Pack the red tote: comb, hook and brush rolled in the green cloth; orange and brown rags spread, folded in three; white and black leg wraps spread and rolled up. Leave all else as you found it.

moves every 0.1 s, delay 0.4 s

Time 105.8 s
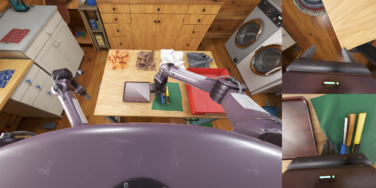C564 R528683341497600500600503499002e585588295 L399659330500600499584499446092e441623252 E500563

R507489500500500508500
R509491499500500507500
R510492499500500507500
R510493499500500507500
R511494499500500507500
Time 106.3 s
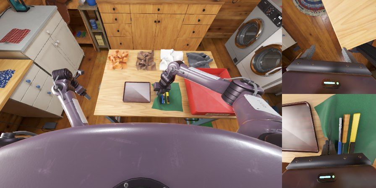C564 R531677341483599500599517499002e594585291 L399659330500600500584499446092e441623252 E500563

R511495499500500508500
R511497499500500508500
R511497499501500507500
R507498499
R502499498500500501500
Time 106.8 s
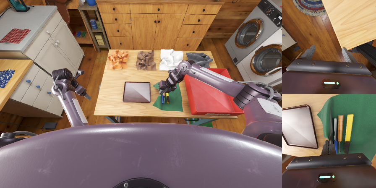C564 R536673341470595500595530499002e602583285 L399659330500600500584499446092e441623252 E500563

hold
hold
hold
hold
R504499499500500503500
